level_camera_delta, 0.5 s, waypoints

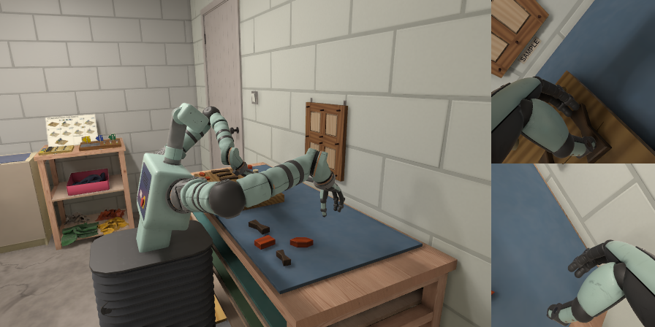R 260 419 924, 2 100 -4, 78 1 63, 50, tips 13 8 104, 17 70 106, 4 71 105. L 22 498 1311, 1 100 -1, -95 0 -30, 40, tips 12 -13 104, 17 -66 105, 3 -66 105. Base. Camera 568, -1 27 96, 100 3 0

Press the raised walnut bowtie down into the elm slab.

R501500500500500500499t500500500i500500500 L501482558501500501512t500506501i500498500m500496502 B501499500
